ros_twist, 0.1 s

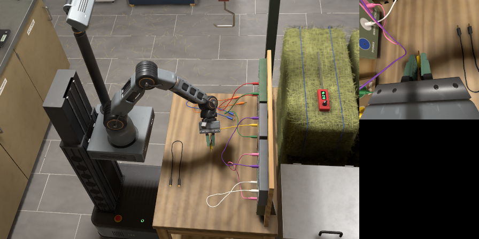R 515 -56 147, 12 -74 -66, -99 -13 -3, 11. Base. Camera 699 -1162 1812, -17 59 -79, 98 14 -10

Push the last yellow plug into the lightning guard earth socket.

twist: {linear: {x: 0.103, y: 0.014, z: 0.110}, angular: {x: 0.18, y: -0.12, z: 1.06}}
gripper: {position: 0.000}
cmd_vel: {linear: {x: 0.000, y: 0.000}, angular: {z: 0.00}}
